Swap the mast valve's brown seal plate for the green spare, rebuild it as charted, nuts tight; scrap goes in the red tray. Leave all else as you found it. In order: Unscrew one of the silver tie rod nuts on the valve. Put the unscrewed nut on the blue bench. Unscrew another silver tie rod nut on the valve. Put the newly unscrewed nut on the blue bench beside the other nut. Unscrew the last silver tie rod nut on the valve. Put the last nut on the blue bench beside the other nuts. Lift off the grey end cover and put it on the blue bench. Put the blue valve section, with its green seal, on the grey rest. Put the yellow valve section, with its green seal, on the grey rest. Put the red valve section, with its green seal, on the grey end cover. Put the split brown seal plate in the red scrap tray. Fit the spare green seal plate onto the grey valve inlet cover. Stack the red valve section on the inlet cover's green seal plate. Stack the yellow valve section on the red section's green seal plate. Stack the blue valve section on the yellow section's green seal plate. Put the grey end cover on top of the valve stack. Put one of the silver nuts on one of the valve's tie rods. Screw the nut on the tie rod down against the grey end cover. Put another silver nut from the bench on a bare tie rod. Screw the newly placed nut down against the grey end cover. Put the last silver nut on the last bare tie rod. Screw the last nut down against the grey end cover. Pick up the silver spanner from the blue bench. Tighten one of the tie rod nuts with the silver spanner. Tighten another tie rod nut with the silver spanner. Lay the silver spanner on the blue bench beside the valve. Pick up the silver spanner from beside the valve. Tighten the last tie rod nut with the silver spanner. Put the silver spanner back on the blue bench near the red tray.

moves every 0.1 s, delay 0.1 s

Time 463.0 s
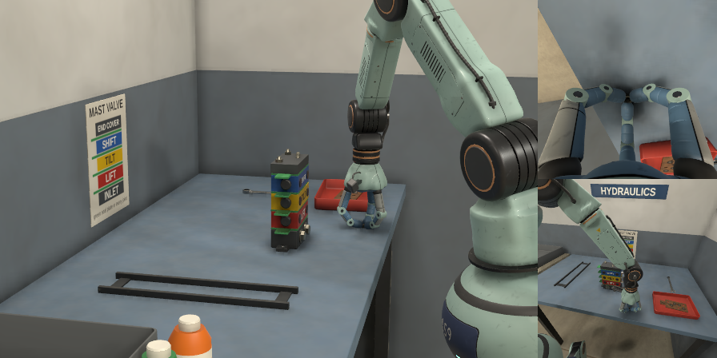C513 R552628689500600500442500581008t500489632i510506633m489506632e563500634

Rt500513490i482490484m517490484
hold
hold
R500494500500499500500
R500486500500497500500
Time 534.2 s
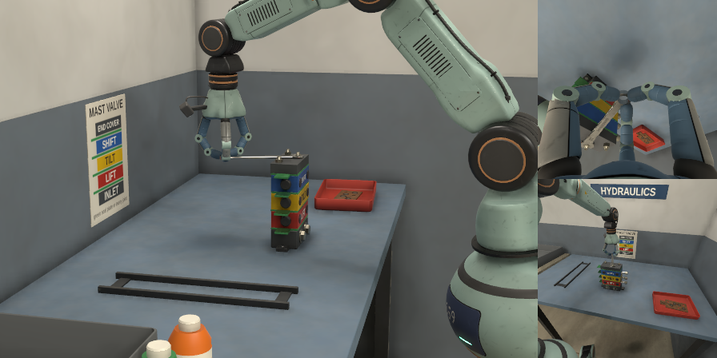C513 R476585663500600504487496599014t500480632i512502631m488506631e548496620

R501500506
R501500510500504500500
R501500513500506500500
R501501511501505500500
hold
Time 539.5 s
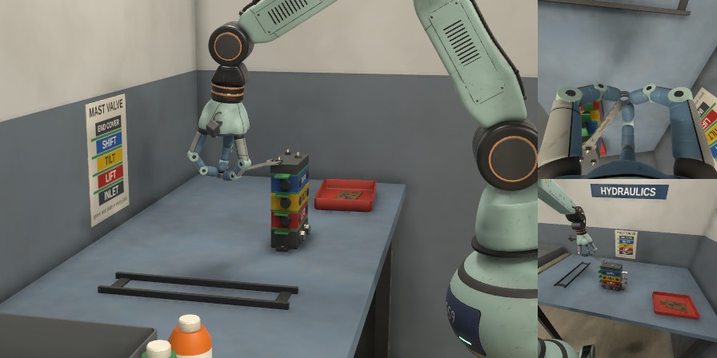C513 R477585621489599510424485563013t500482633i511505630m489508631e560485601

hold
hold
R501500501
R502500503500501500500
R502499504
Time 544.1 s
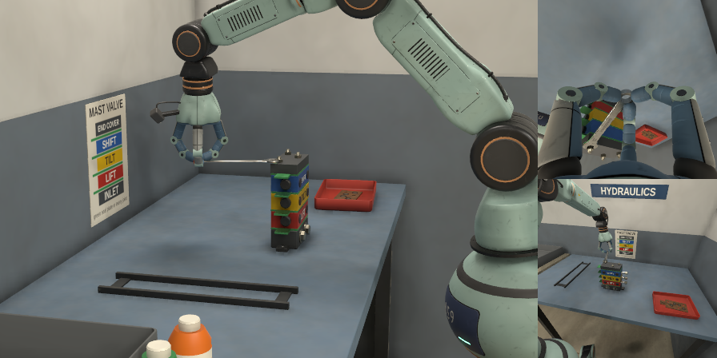C513 R465585658502599515509485598013t500483632i514506631m493508631e542500617

R517500537500529500500
R519500530500525500500
R520500524500521499500
R520500519500518499500
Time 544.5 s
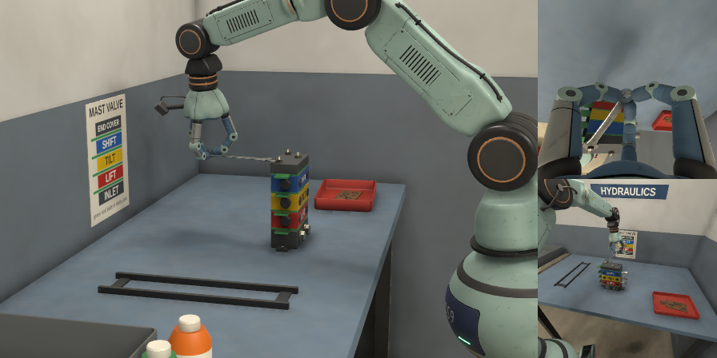C513 R470585672508599512546486588013t500483632i514506631m493508631e540504624

R518499515501516500500
R512499513501514500500
R507500508500508500500t500511493i486492489m510491488
Rt500510493i487493490m509491489
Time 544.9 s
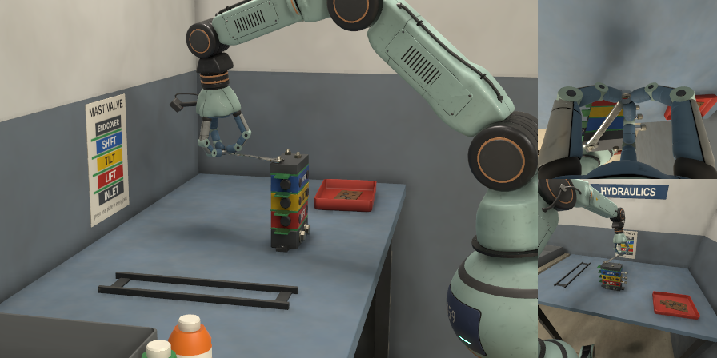C513 R476585678510599511562485577013t500483632i513507631m491509631e542504627

Rt500511493i486492490m510491488
Rt500513492i484491488m512490486
R501500501500502500500
R506500506500507500500t500512492
R511500511500511500500i485491488
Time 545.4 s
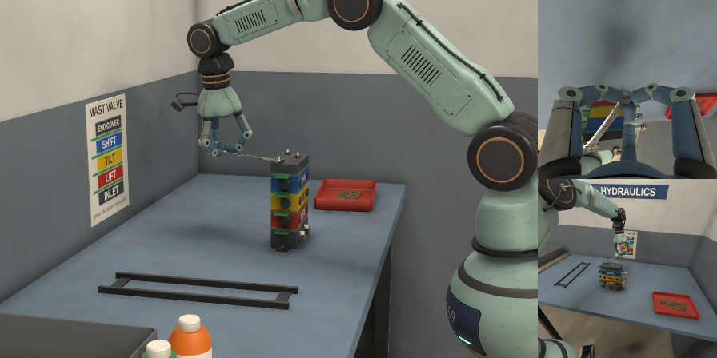C513 R476585678510599511563485576013t500483631i513507630m491509631e542504627

R509500508500508500500
R503500502500503500500t500511493i487492490m510491488
Rt500508495i490494493m507493491
Rt500510494i488493492m509492490
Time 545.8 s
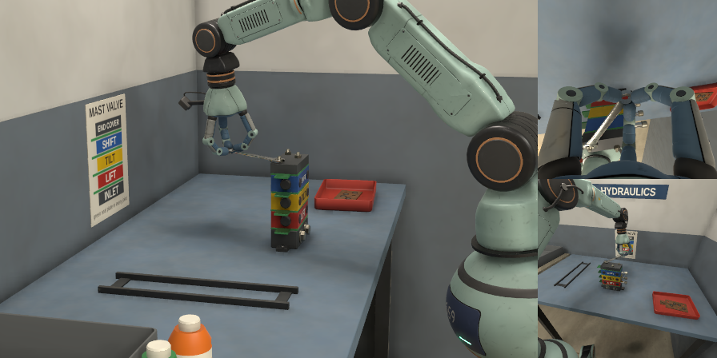C513 R479585681511599510570485569013t500483631i513507630m491509631e543504628

R502500501499501500500t500512492i486491489m511490487
R507500505499507500500i485491488m512490486
R512500509500511500500
R510500507500508500500i485491489
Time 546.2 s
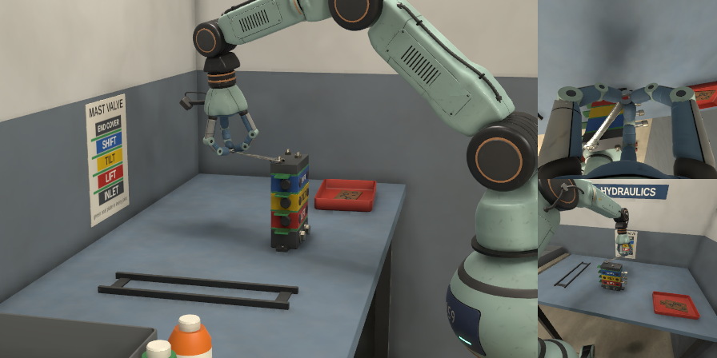C513 R480585682512599509575485565013t500483631i513507630m491509631e543504630

R504500502500503500500
Rt500511493i487492490m511491488
Rt500512492i485491489m512490487
R501499500500501500500
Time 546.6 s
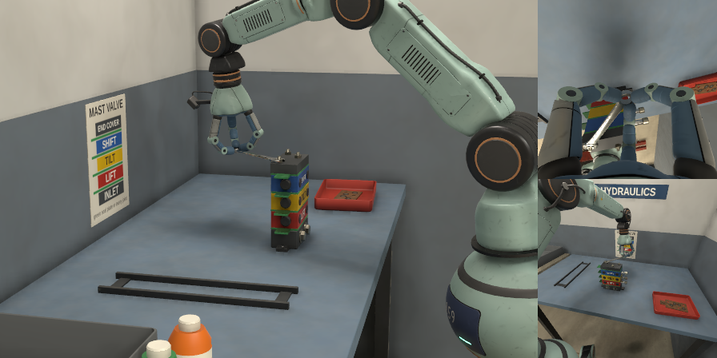C513 R482585684512599508578485561013t500483631i513507630m491509631e544503630

R507499504500506500500
R513500507500511500500
R510500505500508500500
hold
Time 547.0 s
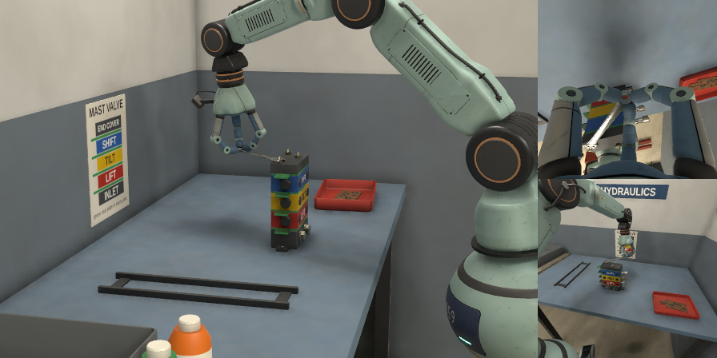C513 R485585686513599507584485553013t500483631i513507630m491509631e545503631

R501500500500501500500
hold
R503499500500501500500
R511499504500509500500
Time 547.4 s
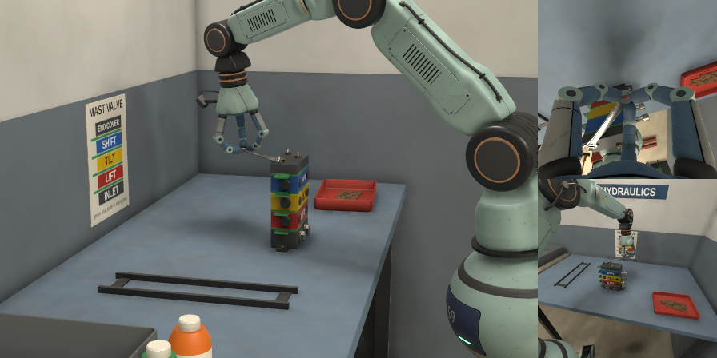C513 R486585686514599507585485551013t500483631i513507630m491509631e545503631

R519500507500515500500
R515500505500511501500
hold
R501500499499501500500
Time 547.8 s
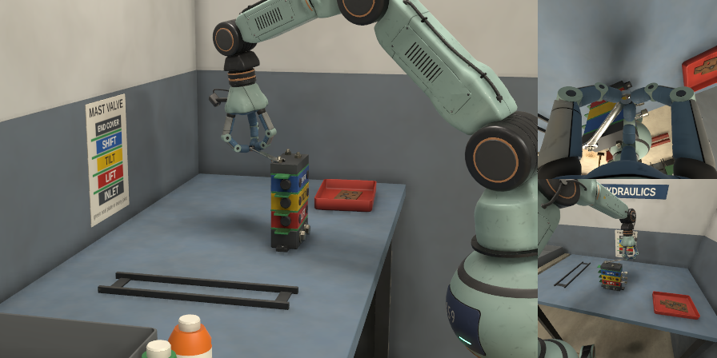C513 R491585689514599505591485538013t500483631i513507630m491509631e547501632

R501500499
hold
R503500500500501500500t499512492m513490486
R512500502500509500500
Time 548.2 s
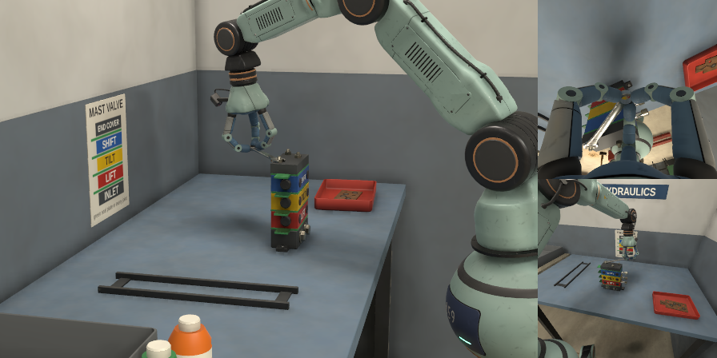C513 R491585689514599505591485538013t500483631i513507630m491509631e547501632

R520500504500515500500
R516499503500511500500
R506499500500504500500
hold
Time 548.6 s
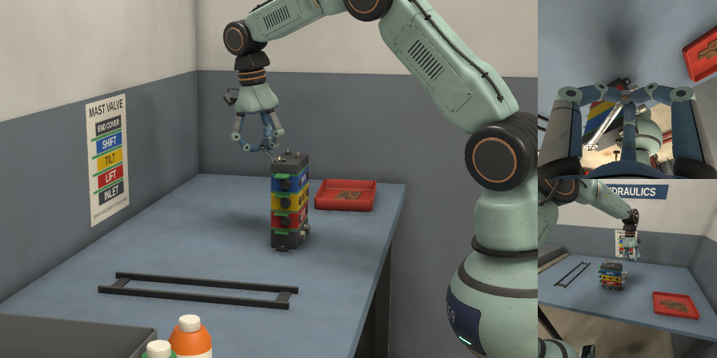C513 R497585690515599503596485523013t500483631i513507630m491509631e550500633

R501500499
R503500499500502500500
R512500500500509500500
R521500501500515500500
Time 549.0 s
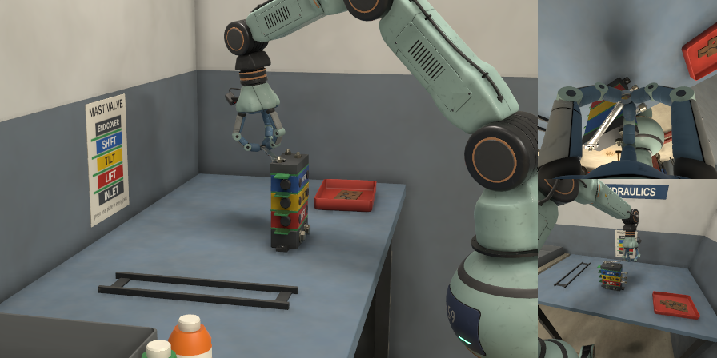C513 R498585690515599503597485520013t500483631i513507630m491509631e551499633

R516499500499511500500
R507499499
R501500499500501500500
Rt499513492i486491490m513491486
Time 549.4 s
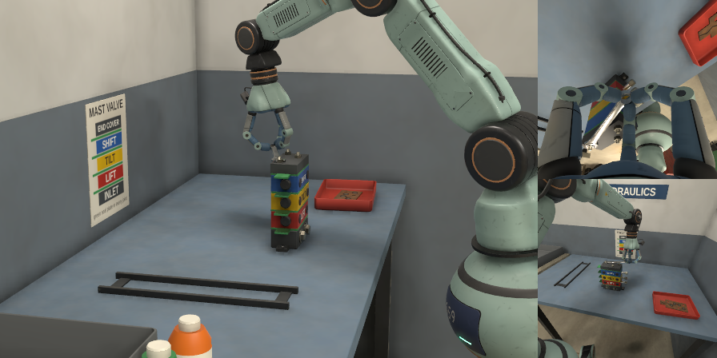C513 R503585691516599500598484508013t500483631i513507630m491509631e552498633

hold
R502500499
R507500499500505501500
R512499499500509501500
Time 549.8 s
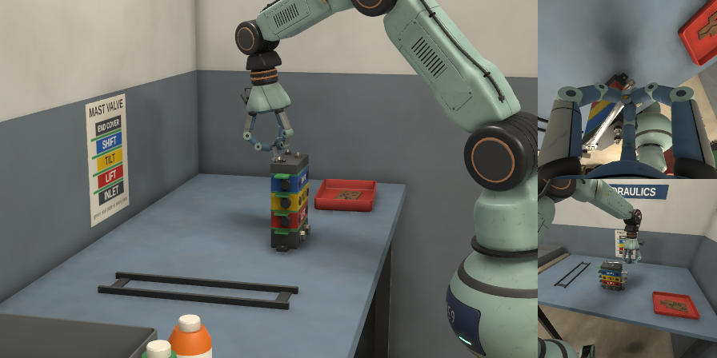C513 R504585691515599500599485504013t500483631i513506630m491509631e553497633

R510499498500506500500
hold
hold
R496500499500497500500
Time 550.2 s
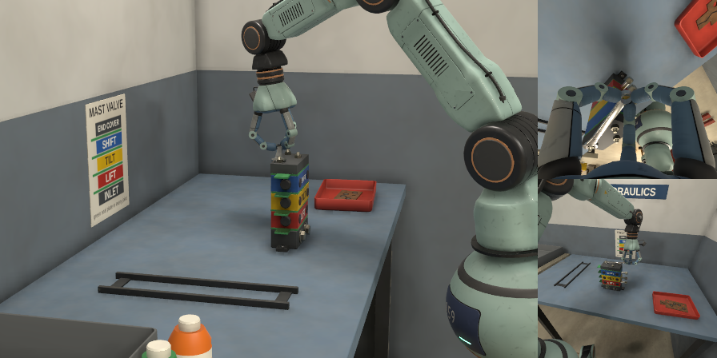C513 R506585691515599499599485499013t500483631i513507630m491509631e554496632

R492500500500493500500
R492500504
R494499508t499511494i488491492m512492488
R496494511t499508496i491493495m509494491
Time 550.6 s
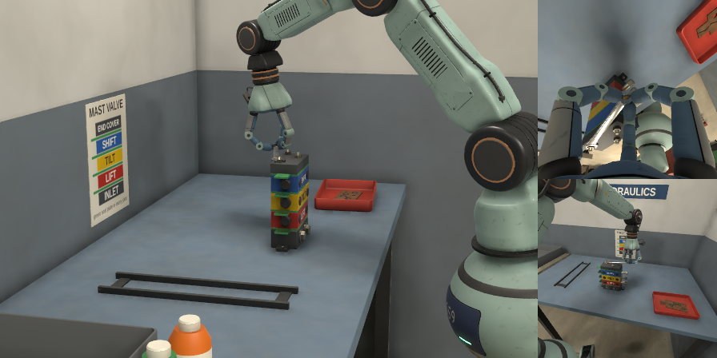C513 R503585693516599500599484505013t500483631i513507630m491509631e552498634

R497488511i491493494
R498479507t499508495m510493489
R499472504t499508495
R500473501
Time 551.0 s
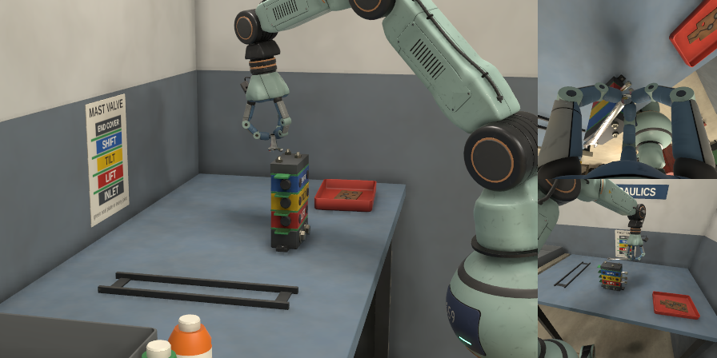C513 R502576696515599500599485505013t500483631i513507631m491509631e552499635

R498478499499498500500t499508495i490492493m511492488
R486485495499490500500t499510494i489491492m512491486
R473491491500480500500t499511493i487490490m514491485
R464497487500473500500t499512493
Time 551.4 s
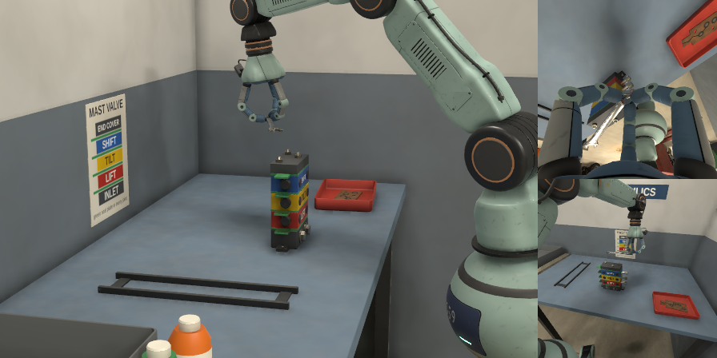C513 R496569694515599502597485521013t500483631i513507631m491509631e551500634

R461501485500470500500t499512493
R461502481500469500500t499512493
R462501476499468500500
R466500471499469500500
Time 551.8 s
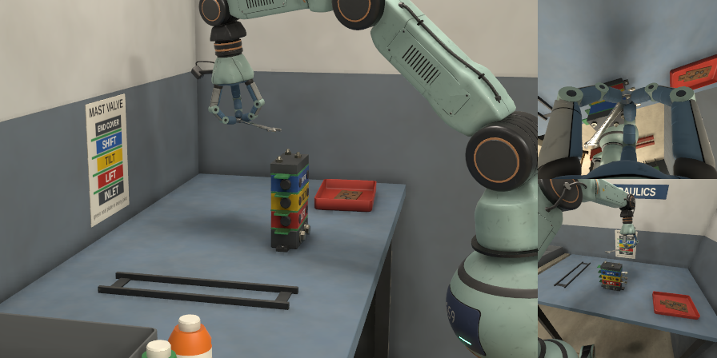C513 R479569685513599509576485563013t500484631i513507631m491509631e543505631

R469500468500469501500
R473500464500469501500
R477500461499468500500
R484499459499469500500
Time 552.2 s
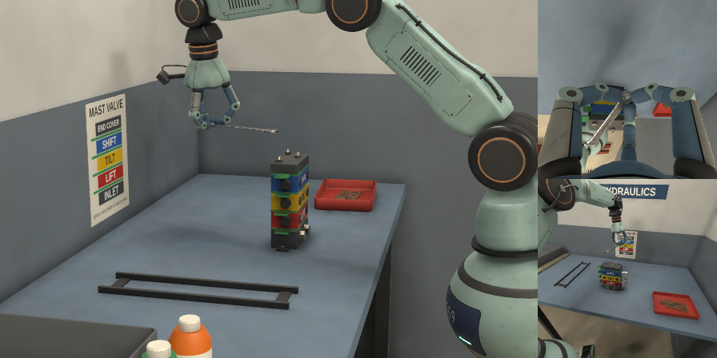C513 R467569670507599513539485591013t500484631i513507631m491509631e540504623

R488499457500469501500
R493499456500469500500
R497500455499468500500
R504500456499469500500
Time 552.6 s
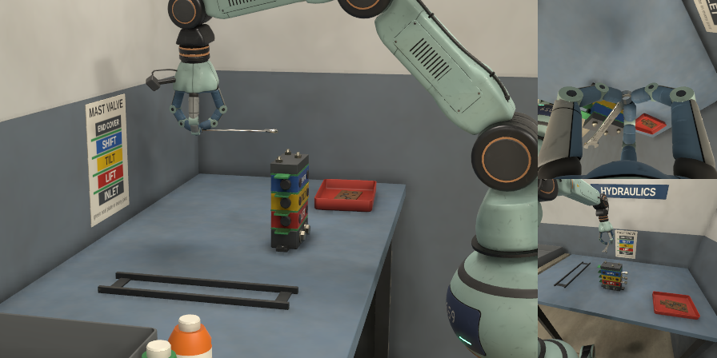C513 R464569650499599515492485598013t500484631i513507631m491509631e545496613

R511499456499469500500
R515499458499469500500t499511493m514491484
R518499459500469500500
R523499464500469500500
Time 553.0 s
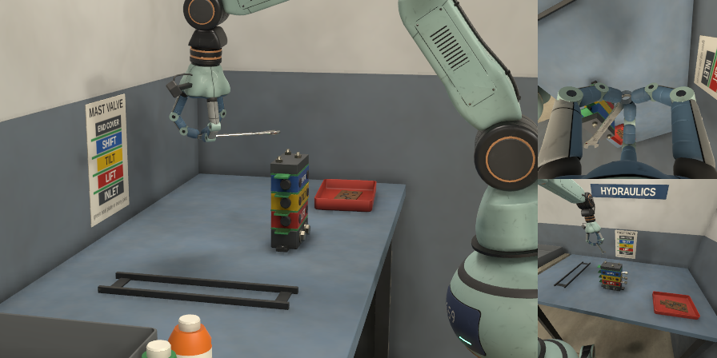C513 R470569631492599513447484583013t500484631i513507631m491509631e557487604

R529499467499468499500
R533499469499469499500
R536499472500469499500
R538499479500469499500
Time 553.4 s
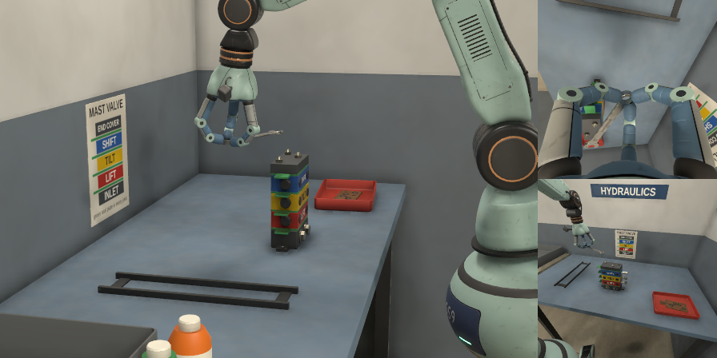C513 R484569618487599508414484549013t500484631i513507631m491509631e573479599

R541500484499468499500
R541500488499470499500
R537499491500474500500
R527499494500481499500t499511494m515491484
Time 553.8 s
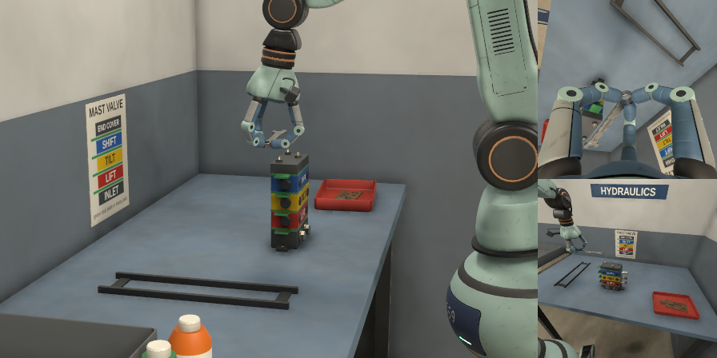C513 R502569612484599501402484507013t500484631i513507631m491509631e591475596

R518499496500487499500
R508500498500494499500
R502500500500498499500
hold
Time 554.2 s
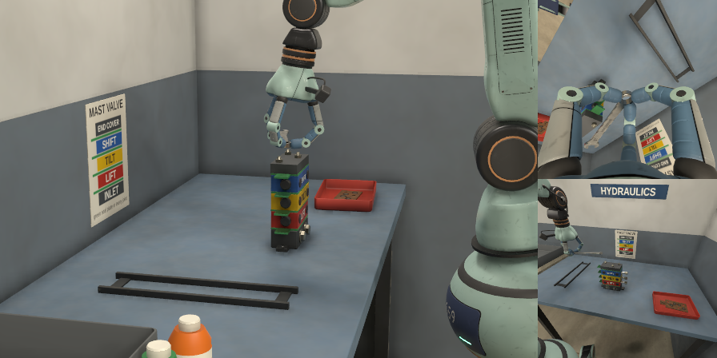C513 R507569611485599499401485494013t500484631i513507631m491509631e595475595

hold
R501509499
R502519498500501501500
R501526498500501502500
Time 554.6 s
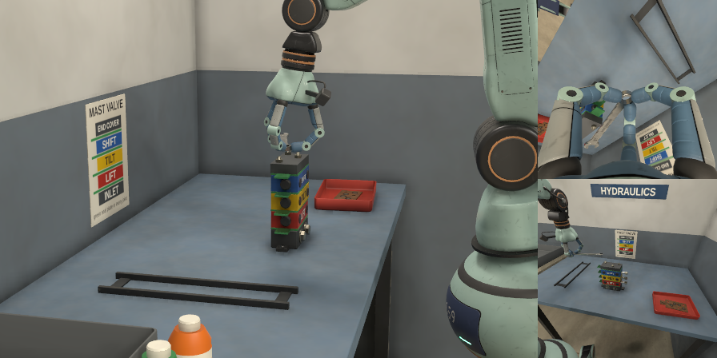C513 R507573610485599499401485495013t500484631i513507631m491509631e594475595

R501527499
R501524499500500501500
R501518500
R501510500t499509495i488491491m513492485
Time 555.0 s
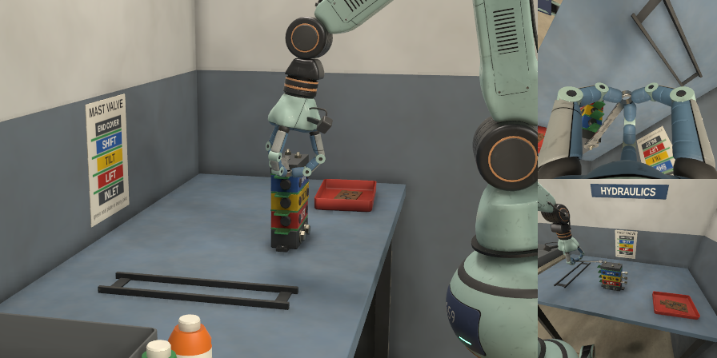C513 R507584610483599499402483495013t500484631i513507631m491509631e589475596

R500503500t499508496i490491493m512493487
Rt499507496i491492494m510493488
Rm511493488
hold
R499500502
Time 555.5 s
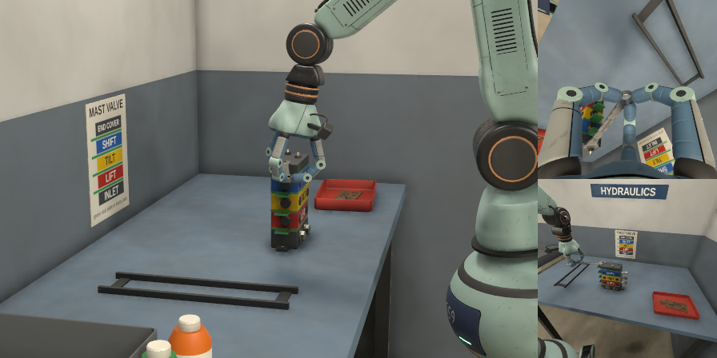C513 R507585610483599499402483495013t500483631i513507631m491509631e589475596

R498500505
R498500505
R499499504
R499499504
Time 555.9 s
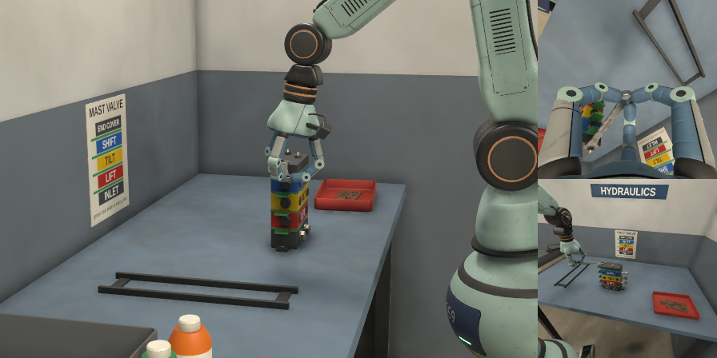C513 R507585612483599499402483495013t500483631i513507631m491509631e588476596

R499500504
hold
Rt499508496i490492493m512493486
Rt499509495i488491492m513492485
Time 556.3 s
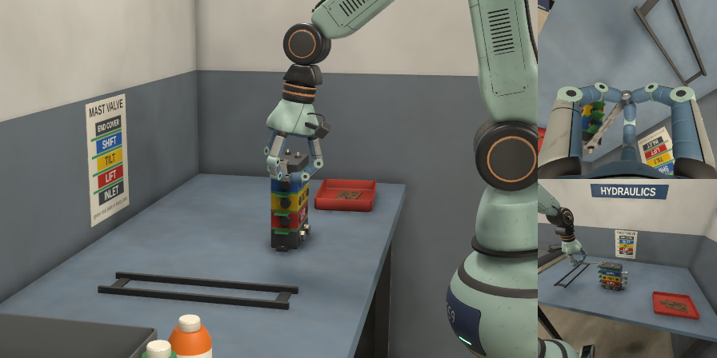C513 R506585613483599499402483495013t500483631i513507631m491509631e588476596

Rt499511494i487490490m515491483
Rt499511493i486490489
R498500504t499511494
R494500507500503500500t499511494
R485500506500510500500
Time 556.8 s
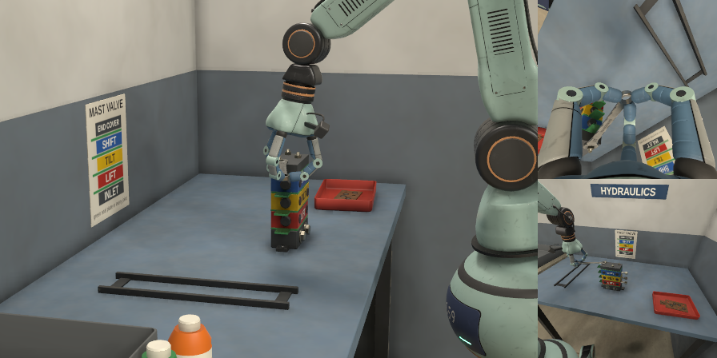C513 R505585614483599499401483497013t500483631i513507631m492509631e586476597

R477500504501517500500
R472500505501520500500
R472500507500520501500
R475500508500518501500
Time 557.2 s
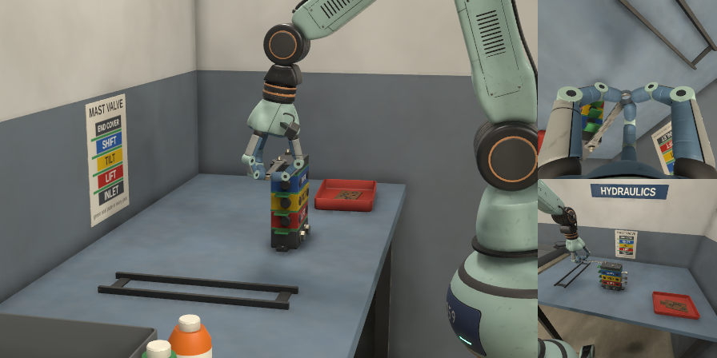C513 R495585616484599504404483524013t500483632i513506631m492509631e578478598

R481500508500514500500
R488500506500508500500
hold
R498499502501501501500
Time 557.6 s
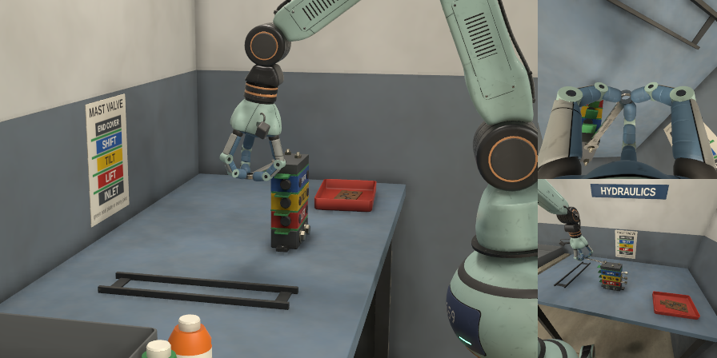C513 R490585617485599506408483537013t500483632i513506631m492509631e573480599

hold
R499500502500500500500
hold
hold
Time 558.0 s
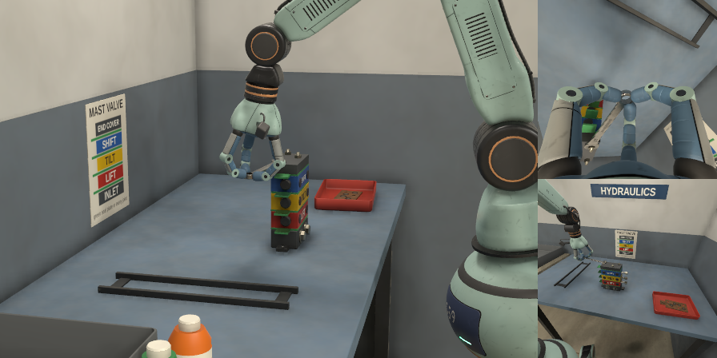C513 R490585617484599506409483537013t500483631i513506630m492509631e573480599

R492499505500506500500
R485499508500511500500
R488500507500508500500
R495500504t499512493i486491490
